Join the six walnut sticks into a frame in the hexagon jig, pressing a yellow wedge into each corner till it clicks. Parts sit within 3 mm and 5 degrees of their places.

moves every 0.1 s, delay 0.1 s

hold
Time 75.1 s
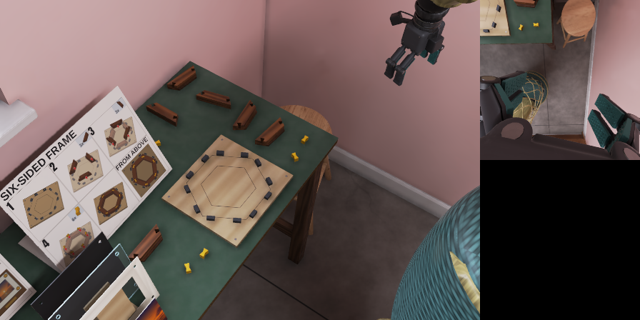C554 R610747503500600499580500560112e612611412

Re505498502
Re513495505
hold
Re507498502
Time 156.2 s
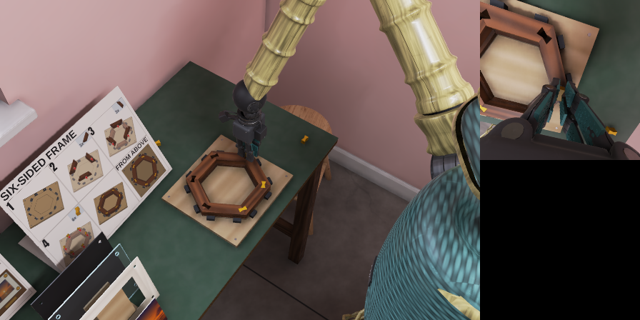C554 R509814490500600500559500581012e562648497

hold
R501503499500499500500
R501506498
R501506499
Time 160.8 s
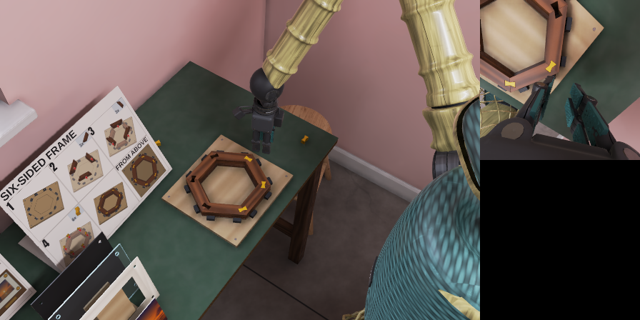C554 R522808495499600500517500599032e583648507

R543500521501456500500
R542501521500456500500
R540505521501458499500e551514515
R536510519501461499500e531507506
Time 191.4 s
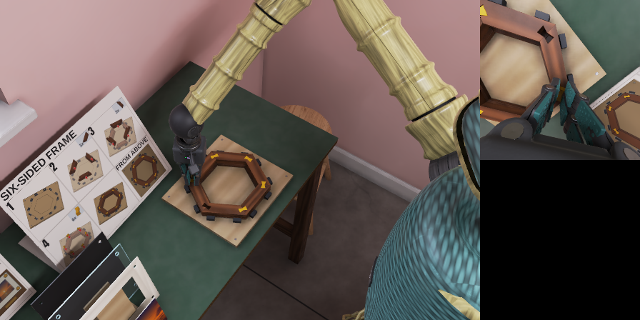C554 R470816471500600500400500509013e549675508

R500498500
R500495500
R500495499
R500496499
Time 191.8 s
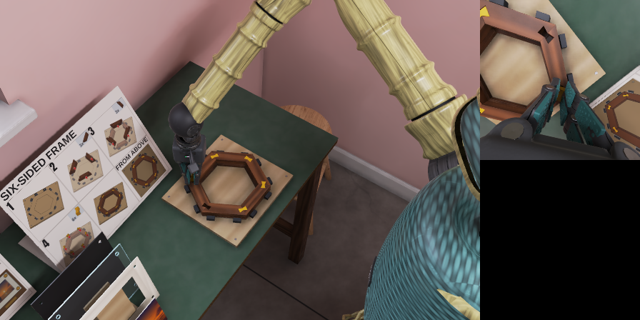C554 R470815471500600500400500509013e549674508

hold
hold
hold
hold
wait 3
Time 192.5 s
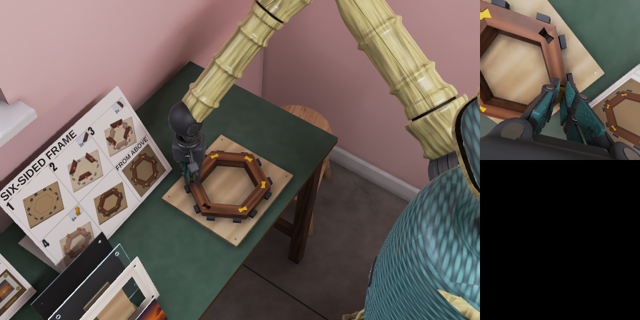C554 R470814471500600500400500509013e550674508

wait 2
R503493495500494500500
R506487489500486500500e508496504
R510489480500474500500e506498504
R512495473500465500500e502502503
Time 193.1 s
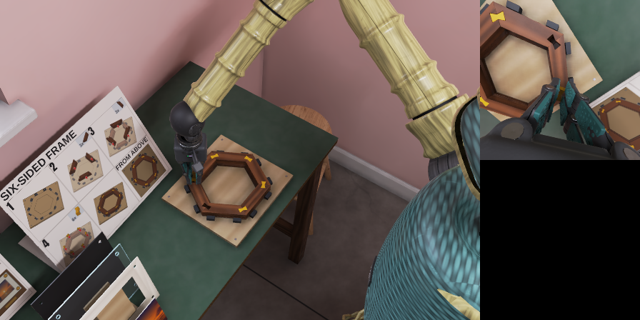C554 R472811468500600500400500494013e551672508

R514499470500461500500e500503501
R514500470500461500500e498504500
R514502472500462500500e496505500
R513504474500465500500e495505500
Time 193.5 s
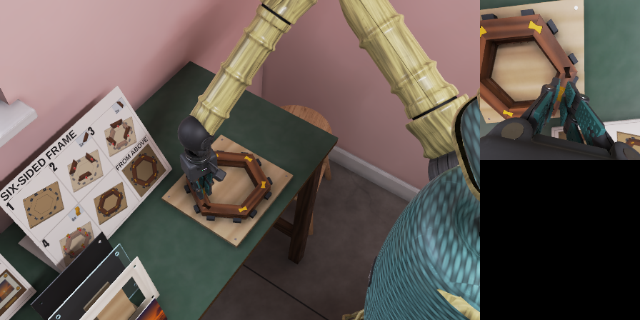C554 R478810455500600501420500440013e551673509

R509507482499476499500
R504509490499487499500
R501506496
R501502499
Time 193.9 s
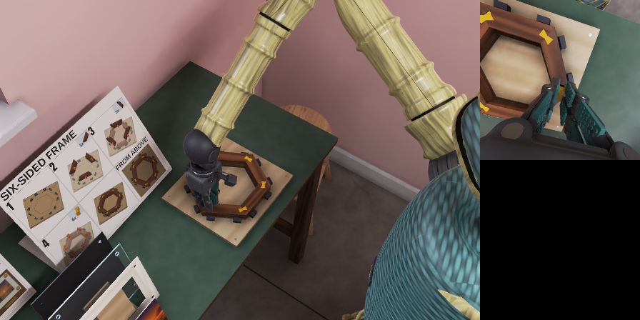C554 R481813449500600500442500418013e549675508

hold
hold
hold
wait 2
R499503499
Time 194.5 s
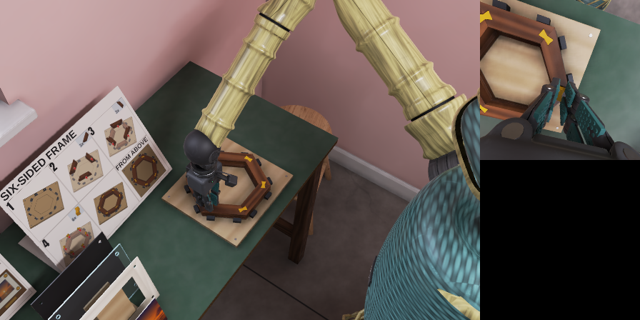C554 R481813449500600500442500419013e549676508

R497506499
R498506499
R500503500
R501501500
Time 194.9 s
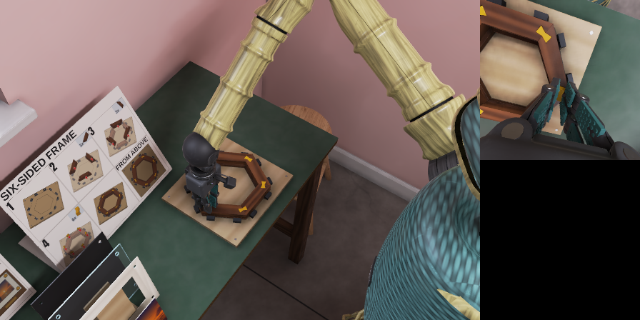C554 R481816449500600500442500419013e547677508

R502501500
R501501500
R500502500
R500504500
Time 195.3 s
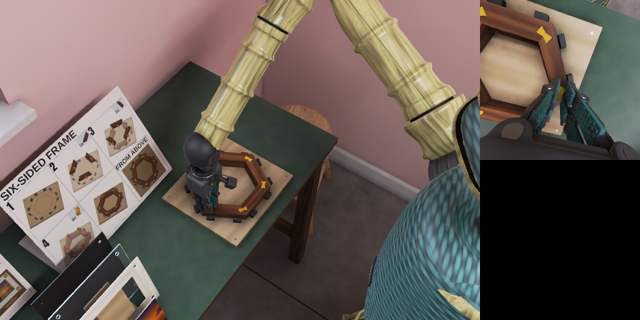C554 R481816449500600500442500419013e547677508

R500505500
R500506500
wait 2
R500503500
R500500500
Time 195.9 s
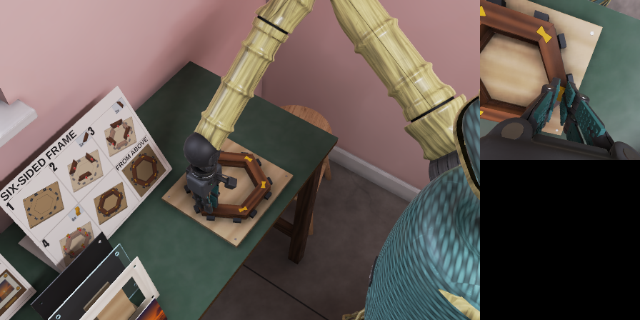C554 R481816449500600500442500419013e547677508

R500498500
R500495500
R500495499
R500497499
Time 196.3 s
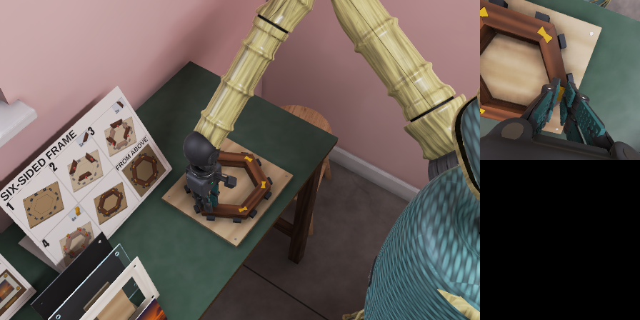C554 R481814449500600500442500419013e548676508

hold
hold
hold
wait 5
R500499500503499499500
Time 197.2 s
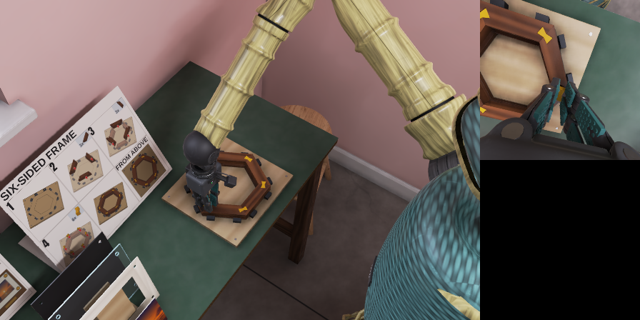C554 R481814449500600500442500419013e548676508

R500499500505499498500e492496491
R500500499505500497500
R501500499505500497500
hold
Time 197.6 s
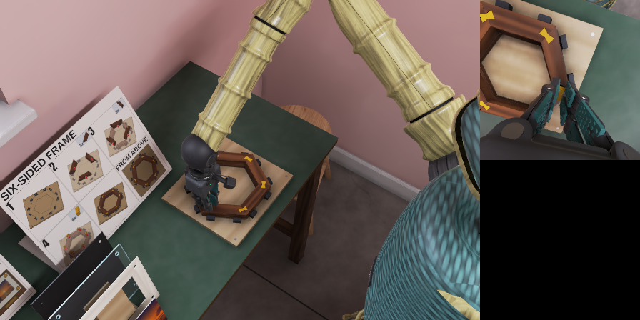C554 R481814449503600505442506418013e545675505

hold
hold
hold
hold
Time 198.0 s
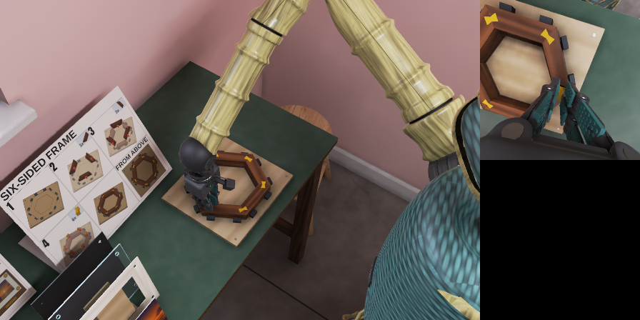C554 R481814449504600507443509419013e544674503

R500503499
R500505499500501500500
R500504499
R500502500
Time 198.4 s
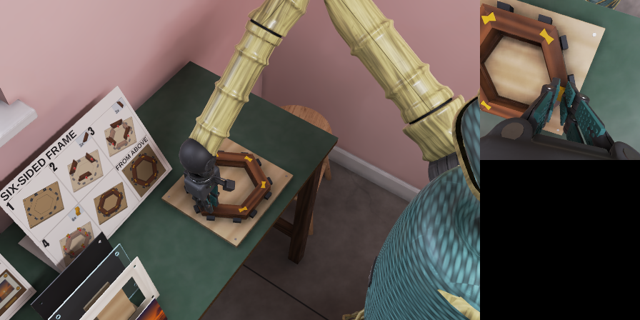C554 R481815448504600507442508419013e543674503

R501501500
R501501500
R500502500
hold
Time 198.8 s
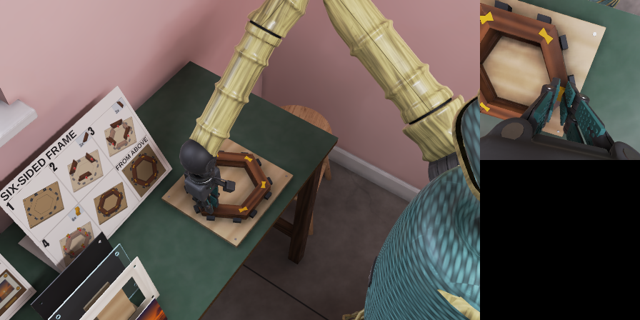C554 R481816449504600507442508419013e543674503

R500502500
R500503499
hold
R500503500
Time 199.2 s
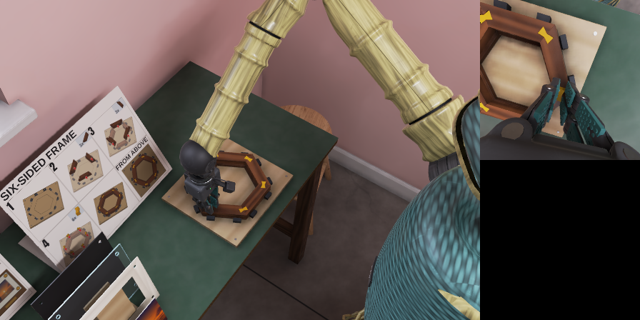C554 R481816448504600508442509419013e542675502

hold
hold
hold
hold
R500499499500500500510
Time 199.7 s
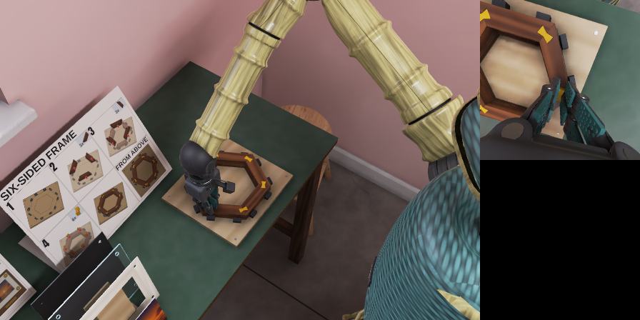C554 R481817449504600507442508419013e542675502

R500500499500500500508
hold
R500500500
R499497501498500501500
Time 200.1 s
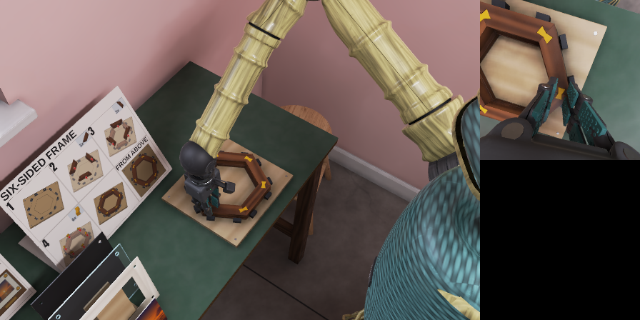C554 R481817448504600507442508419021e542675502

R499493501494500504500
R499492501493500504479
hold
hold
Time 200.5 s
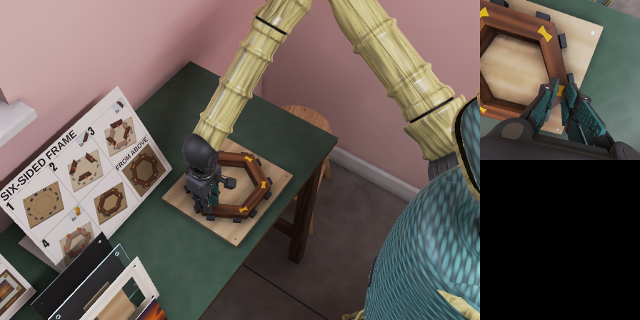C554 R481815449500600501442501419009e547676507

R500500498500500500500
R501502499
R501507500e497506502
R500512500
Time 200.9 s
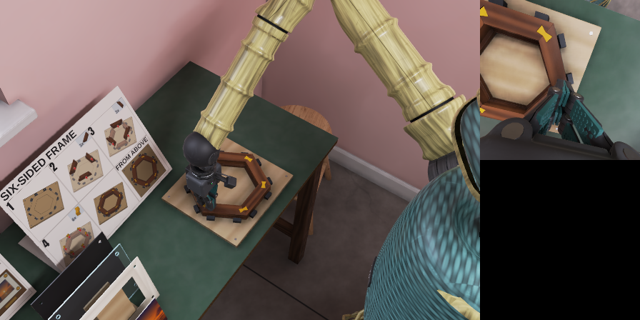C554 R481815449500600500442500419000e547676507

R499512500
R500509499
R500511500
R500513500
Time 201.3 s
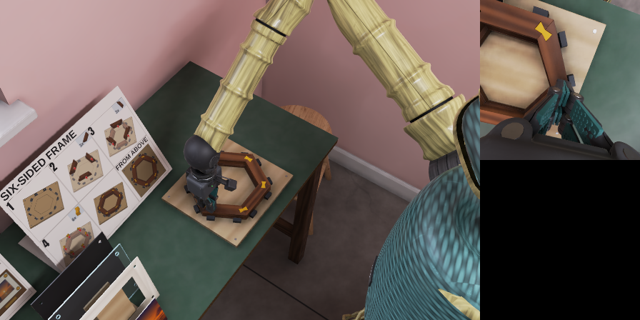C554 R481818449500600500442500419000e546678508

hold
R500513499
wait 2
R500501499500500500516
R498489498e506495501
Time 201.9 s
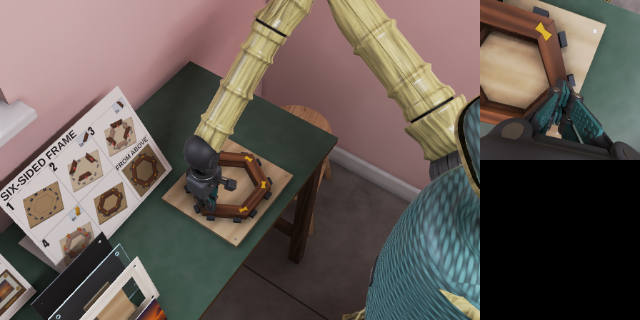C554 R481818449500600500442500419000e546678507

R488474495500504500500e506490499
R476463491500508500500
R463465486500511500500
R455473482500513499500
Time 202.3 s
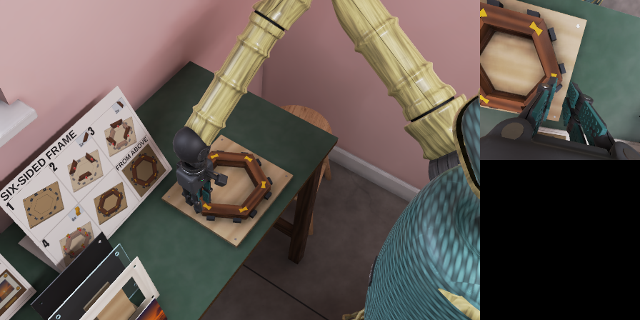C554 R474807446500600500436500423022e547674506

R451478481500514499500
R450479481500515499500e473501475
R451479481499515499500
R451480482500514500500
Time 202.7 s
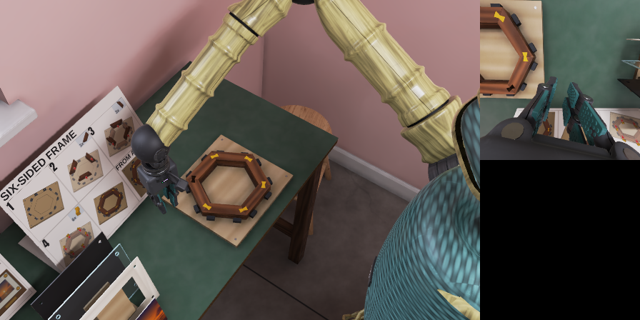C554 R453797438502600500421502439022e536672495

R451480482500514500500
R451480480500515500500
R451479481500515500500e474506469
R451480481501514500500e474508468
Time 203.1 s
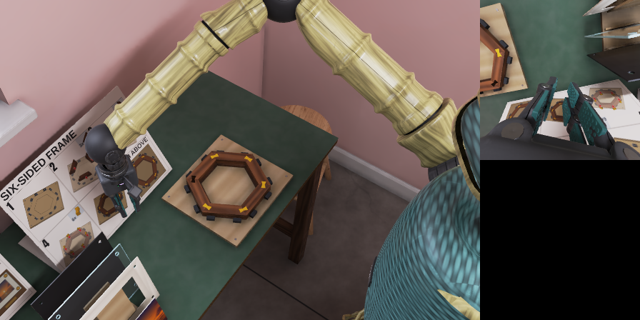C554 R431788431503600499409503458022e525673482

R452483479501515500500
R452488475501515500500
R454497470501515500500
R458506466501516500500
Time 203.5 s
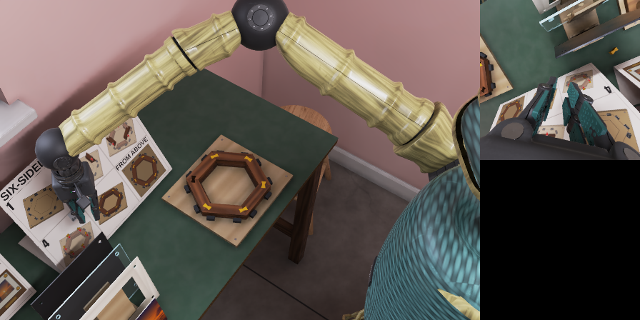C554 R410781421505600499402504479022e512677467

R464516462501515500500e472529456
R470524460501514500500
R476531460501513500500
R479533459500511500500
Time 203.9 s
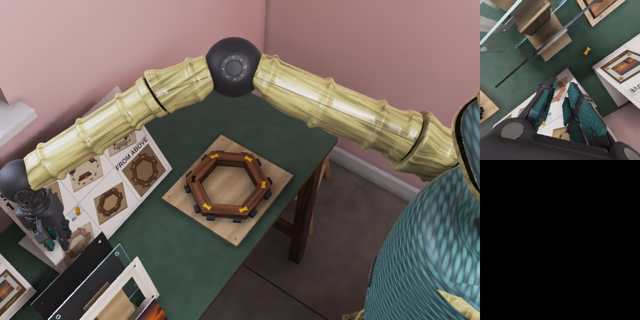C554 R395789405506600499400506501022e500690447

R482534460501510500500
R483534463501510500500
R486534468501509501500
R489533475501507501500
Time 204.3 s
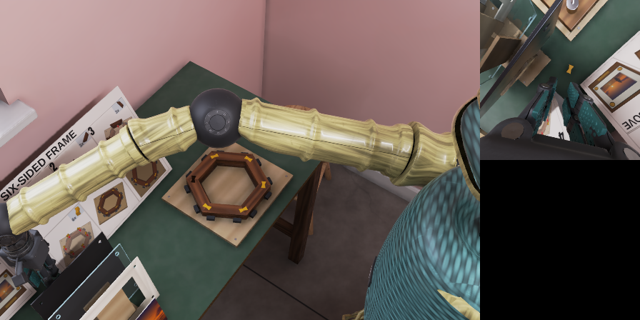C554 R387803388508600498402508517022e492706428

R493530483500505501500
R496526489500503501500
R498520495
R500514498
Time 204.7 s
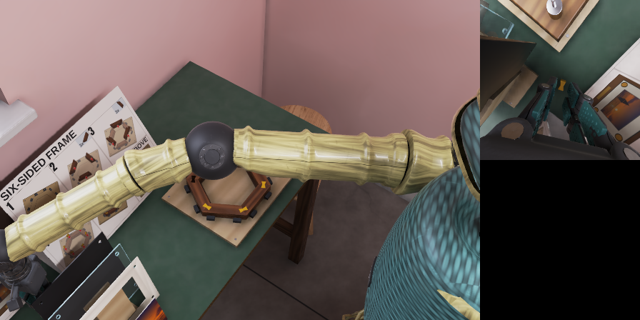C554 R385815381507600498403507523022e489718418

R500506501
R501502501500501500500
hold
R500500500500500500500
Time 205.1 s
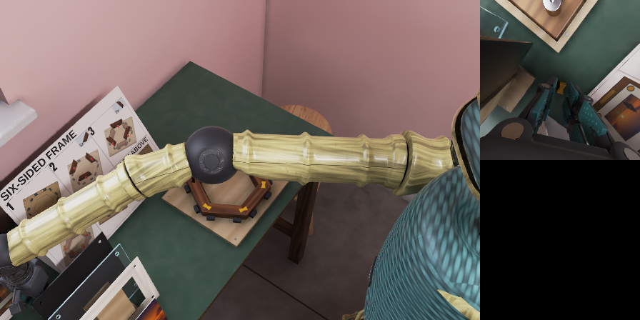C554 R385818381507600498403507524022e489721417

hold
hold
R499507500500499500500
R498513499500498500500
R499516499
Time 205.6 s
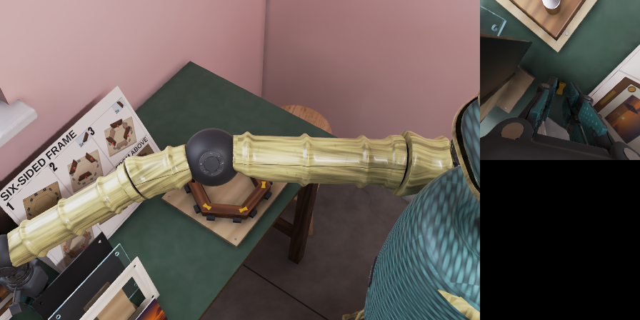C554 R384820381507600498403507523022e489722417

R500513500500499500500e500511500
R501508499e500508500
R500503500e500504501
hold
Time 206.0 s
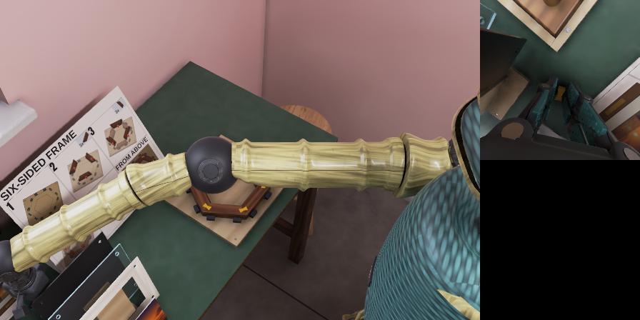C554 R384824381507600498403507521022e489727416

hold
hold
R500500500500500500478
hold
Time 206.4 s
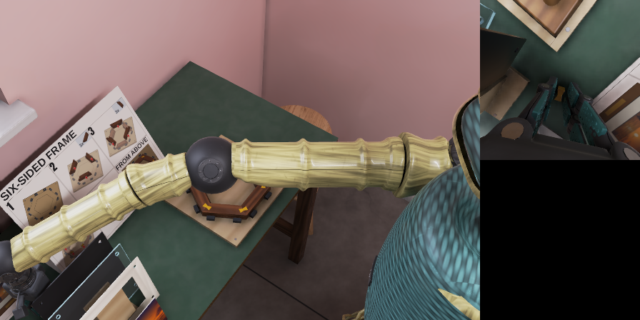C554 R384824381507600498403507522022e489728416

hold
hold
hold
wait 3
R500489500
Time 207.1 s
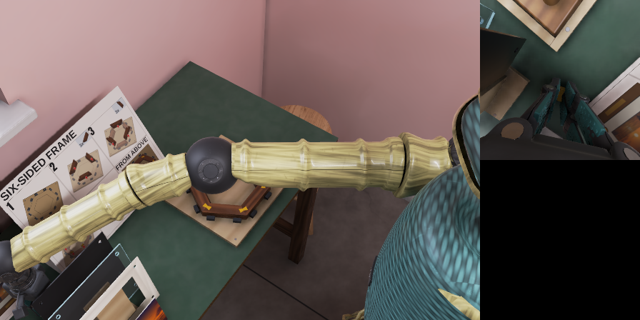C554 R384825381507600498403507522012e489728416

R499478501
R500470504
R503470508
R506471515500500500500
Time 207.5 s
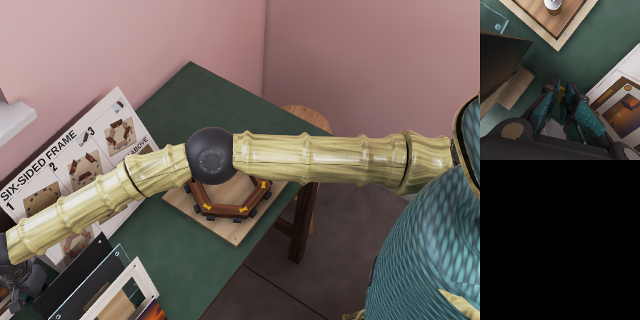C554 R384815382507600499403507521012e489722418

R510473520
R514472526
R517471531500500500500
R521471536e515462541
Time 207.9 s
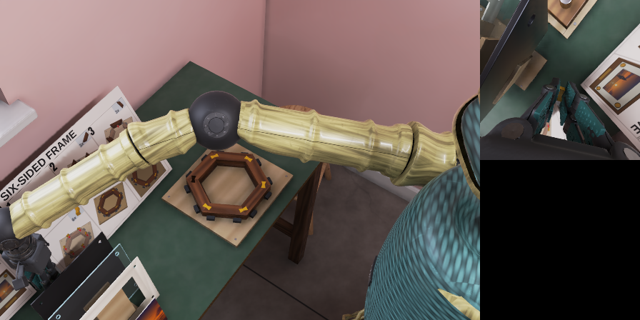C554 R389803392506600499403506522012e491707428

R526474539500500500500e519463545
R530481540500499500500
R534487541500499500500
R535494538500499500500
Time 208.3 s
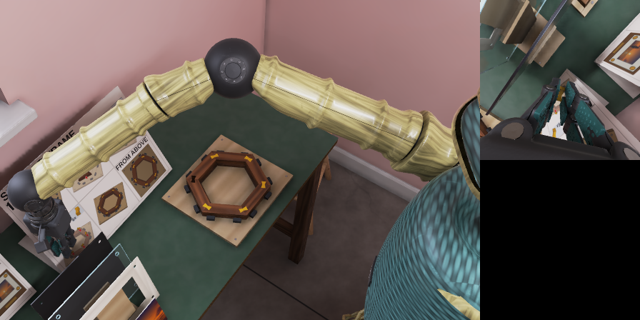C554 R400794408504600499402505521012e499690446

R535497536500499500500
R534501534500498500500e523482536
R533502533500498500500e523485534
R536504534500498500500e524485533
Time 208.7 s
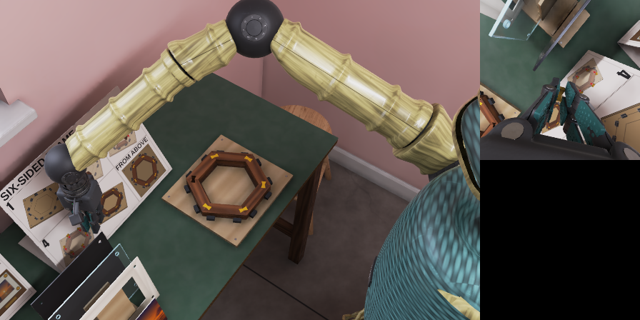C554 R415793423503600499402503519012e510678463

R538505535e526484532
R540507536501498500500e527486532
R541509536501498500500e528489532
R541509536500498500500
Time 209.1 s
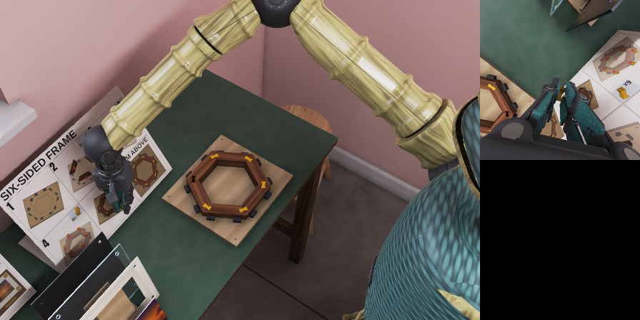C554 R432796438502600500401502516012e521672477

R541509535500498500500
R540509535500498500500
R540510535501498500500e530494529
R540510535501498500500
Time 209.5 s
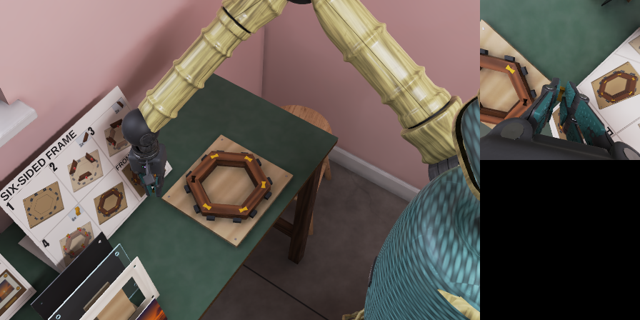C554 R450800454501600500401501513012e534667489

R540512534500498500500
R536514531500498500500
R531518526
R520519517501499500500e510507512
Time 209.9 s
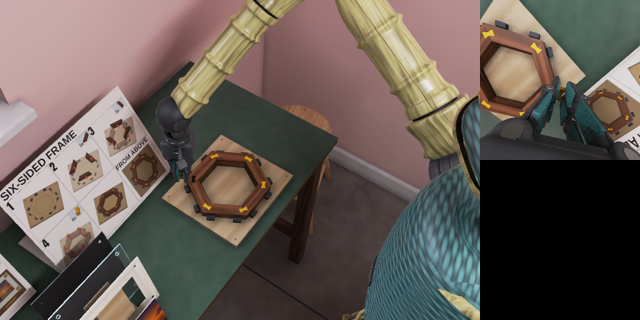C554 R466805468500600500400500510012e547666501

R511518509
R504514503
R501510500
R500505499
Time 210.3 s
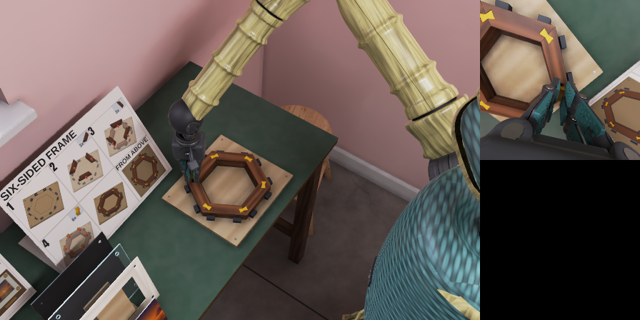C554 R471813471500600500400500509012e549669504

hold
hold
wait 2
R499504500
R499507501
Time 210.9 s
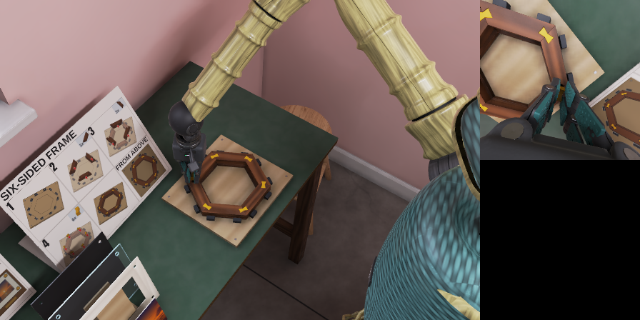C554 R471813471500600500400500509012e548670504

R499506501
R500503500
R501501499
R501501498
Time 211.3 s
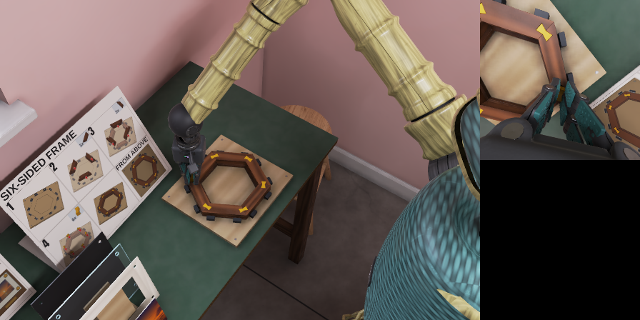C554 R470816472500600500400500509012e547671504

R500501499
R500501500
R500502500
R500503500
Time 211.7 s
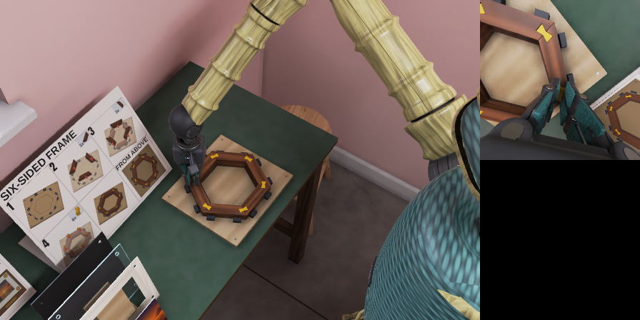C554 R470816471500600500400500509012e546671504

hold
hold
hold
R500500499500501500510
R500500499500501500509
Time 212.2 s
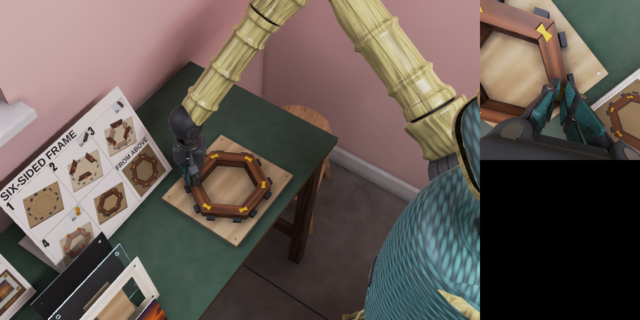C554 R470817471500600500400500509012e546672504

R500500499500500500500
R500499500
R500497500
R500492500
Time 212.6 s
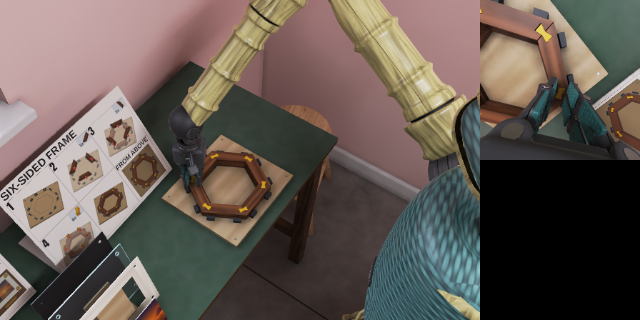C554 R470817471500600500400500510021e546672504

R500491499
hold
hold
R500500500500500500479
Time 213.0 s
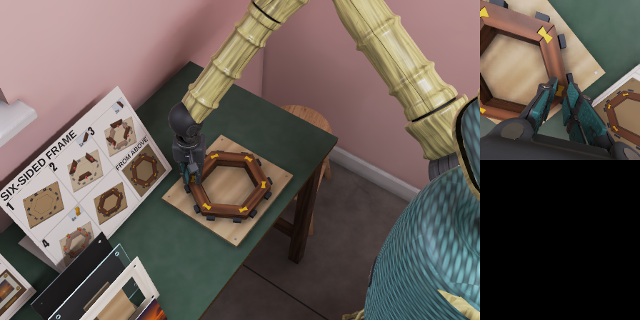C554 R470815471500600500400500510021e547670504

hold
R500499500
hold
R500500500
